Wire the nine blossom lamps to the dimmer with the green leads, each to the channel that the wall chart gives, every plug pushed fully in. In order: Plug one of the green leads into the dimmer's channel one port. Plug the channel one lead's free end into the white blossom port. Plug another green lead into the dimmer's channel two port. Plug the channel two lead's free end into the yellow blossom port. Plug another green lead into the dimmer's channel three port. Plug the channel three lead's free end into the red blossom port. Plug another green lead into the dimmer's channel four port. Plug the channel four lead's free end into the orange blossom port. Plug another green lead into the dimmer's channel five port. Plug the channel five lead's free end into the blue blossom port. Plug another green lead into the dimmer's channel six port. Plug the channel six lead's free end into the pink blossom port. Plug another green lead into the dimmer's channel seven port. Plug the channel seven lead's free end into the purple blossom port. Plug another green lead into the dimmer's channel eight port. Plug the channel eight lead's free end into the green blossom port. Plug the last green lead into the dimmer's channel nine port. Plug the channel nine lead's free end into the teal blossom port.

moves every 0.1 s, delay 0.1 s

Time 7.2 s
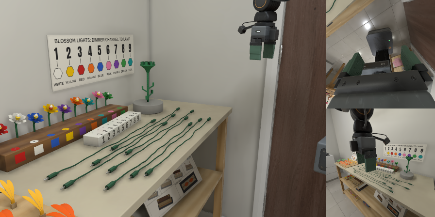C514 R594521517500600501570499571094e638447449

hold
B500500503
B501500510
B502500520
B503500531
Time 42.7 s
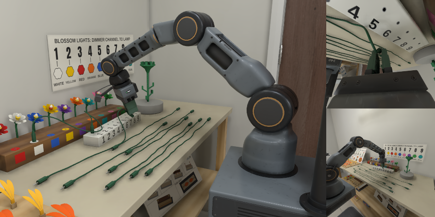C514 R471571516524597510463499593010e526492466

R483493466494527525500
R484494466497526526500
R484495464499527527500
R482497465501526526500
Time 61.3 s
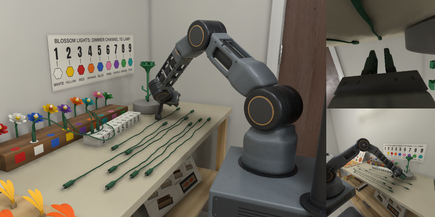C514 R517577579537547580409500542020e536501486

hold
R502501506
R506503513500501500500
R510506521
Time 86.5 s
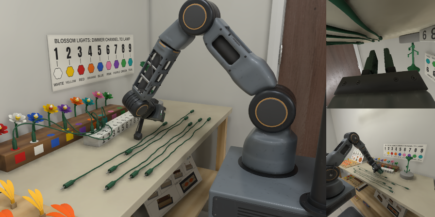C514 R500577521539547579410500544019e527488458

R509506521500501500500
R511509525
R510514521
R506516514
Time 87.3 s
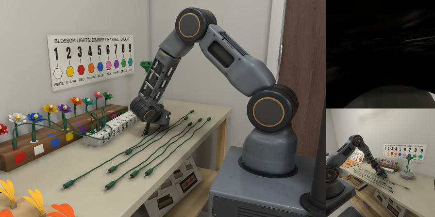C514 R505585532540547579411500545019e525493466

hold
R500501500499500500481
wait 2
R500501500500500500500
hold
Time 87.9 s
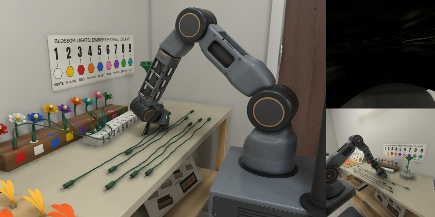C514 R504585533540547579411500545011e525493466

hold
hold
hold
R500495499499501500500
R498489498498502501500
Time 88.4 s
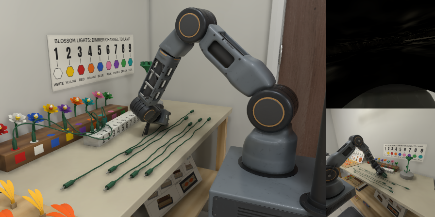C514 R504585532540547578411500546010e526493466

R492483496493507504500
R485481493488514507500
R477482490483520512500
R473487487481522516500
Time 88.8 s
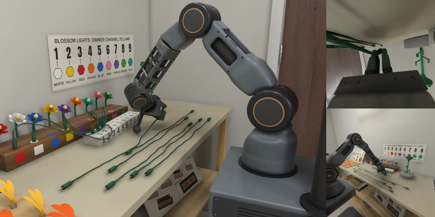C514 R499577529547563561421500561010e528490464

R472489486481524518500
R473490486482525520500
R474491485484525522500
R475492485486525523500
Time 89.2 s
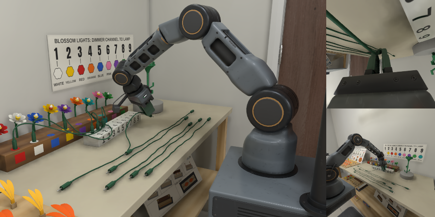C514 R487573523540588525448499585010e528491467

R476492484489525524500
R477492484491525525500
R478493483493525526500
R479494482495525526500
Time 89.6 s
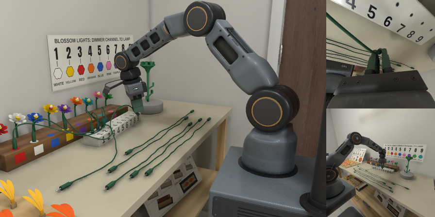C514 R477569516509600502482499598010e533487467

R479494480498525526500
R479495479500526527500
R477497480503525526500
R475501483505523524500
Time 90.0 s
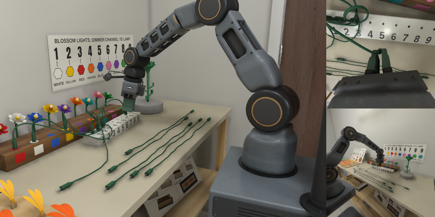C514 R467567507472596506519499598010e540480460

R472506491504517518500
R471511499503511511500
R477511503
R487507503501502502500
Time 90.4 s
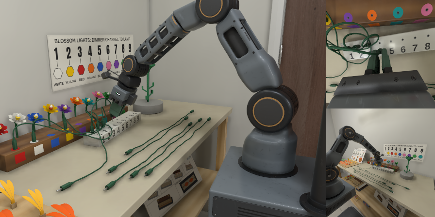C514 R455571506457589517536500593010e537482459

R495503502
R497502501
hold
hold
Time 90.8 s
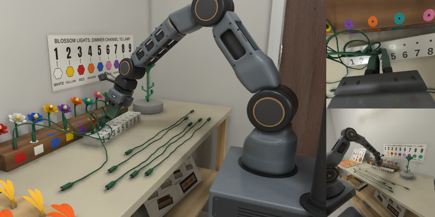C514 R454572506456588517537500593010e535483459

hold
hold
hold
hold
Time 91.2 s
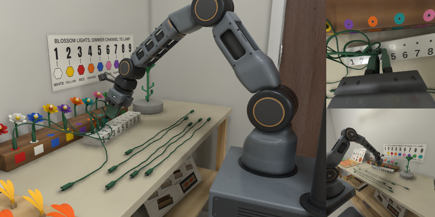C514 R454572506456588517536500593010e535483459

R500501500
R500504500
R500506500
R500506500
R501505500
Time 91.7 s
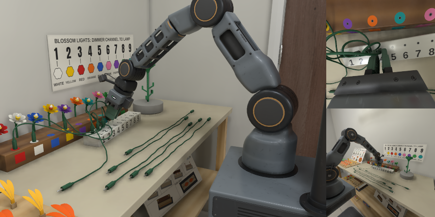C514 R454573506456588517536500593010e535483460

R501506500
R501506500
R501508500
R501508500
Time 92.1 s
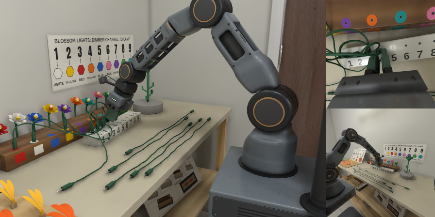C514 R454575506455588518536500593010e534484460

R501507500
R501509500
R501510500
R501509500
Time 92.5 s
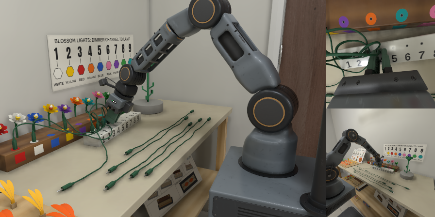C514 R454577506455588518536500593010e533484461

hold
hold
R501504500
R500501500499500499514
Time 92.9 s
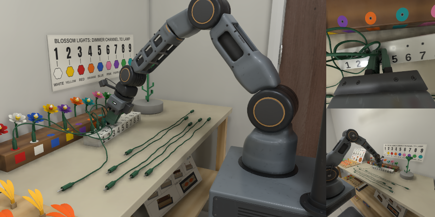C514 R454577506455588518536500593010e533484461

R500501500499500499510
hold
hold
hold
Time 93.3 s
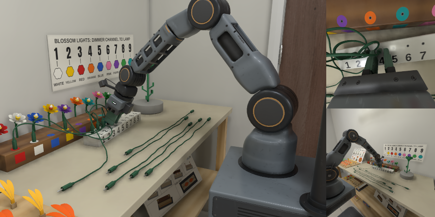C514 R454578506456588517536500593024e533485461

hold
R500499500
hold
hold
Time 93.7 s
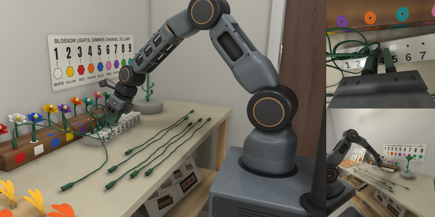C514 R454577506456588517536500593020e533485461

hold
R503494499
R505486497
R507472494499502498500
R507460490499504496500
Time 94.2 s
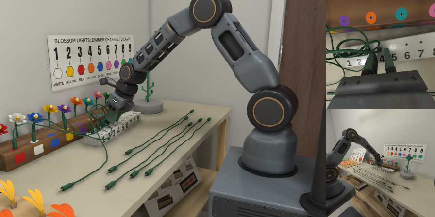C514 R455573505456588517537500593020e537481458

R506448484497508494500
R504443478495511491500
R501445471493516487500
R499452464490520484500
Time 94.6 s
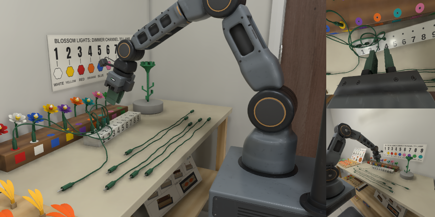C514 R458551498468593517549501587020e543476451

R497467457487523482500
R496481453484526482500
R495498451482527483500
R495509452480527485500
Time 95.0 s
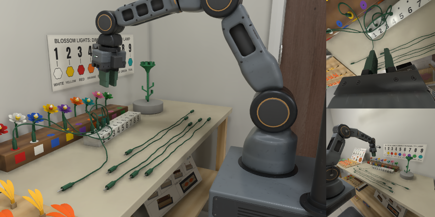C514 R456539479496600504577501564020e535479448

R494517453479526487500
R494522454479525490500
R495526455478525492500
R495528457477526494500
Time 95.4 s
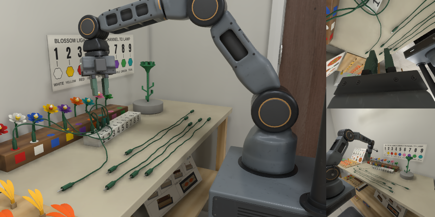C514 R454546459509596473595500531020e528484448

R494529459477526497500
R494530459477525499500
R495531459477525501500
R495532460477526503500
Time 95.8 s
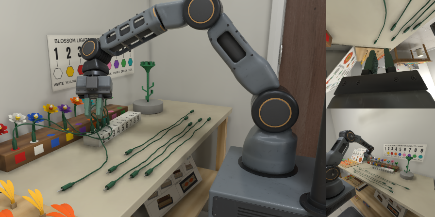C514 R452559442497581442600500495020e527485448

R496530462477526505500
R497528464478525506500
R498525470482523507500
R498521477486519507500
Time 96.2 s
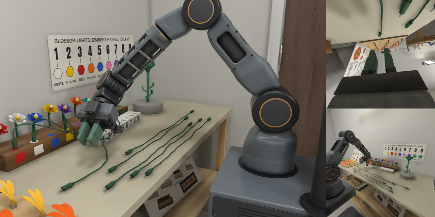C514 R450571426467558425592500460020e526485447

R499516486491512505500
R500512494496506502500
R501507498499503501500
R500504499
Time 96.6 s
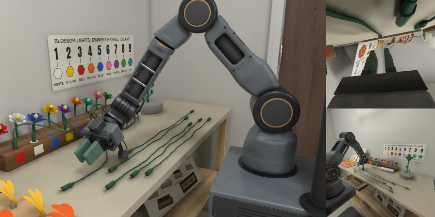C514 R450577420453547426584500446020e524487446

hold
hold
hold
R498500496
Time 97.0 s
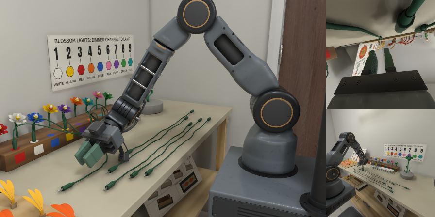C514 R450578420452547426584500446020e523487446

R495501492
R491503485500501500500
R488505480
R488509478500501500500
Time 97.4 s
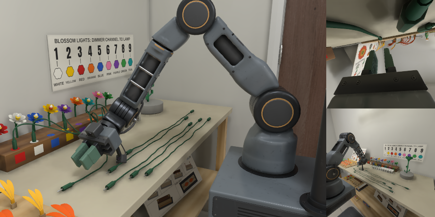C514 R447578415452547426584500445020e521489443

R489511481
R493513487500501500500
R496513493
R499510498
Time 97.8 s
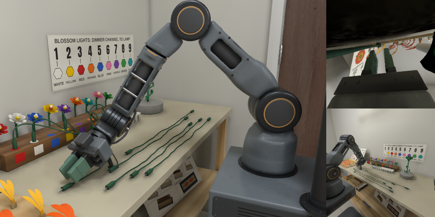C514 R443583408451547427583500444020e517493440

R499507500
R500503500
hold
hold
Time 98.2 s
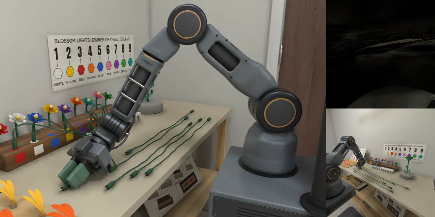C514 R443585408451547427583500444020e516494440

R500502500500500500480
hold
hold
hold
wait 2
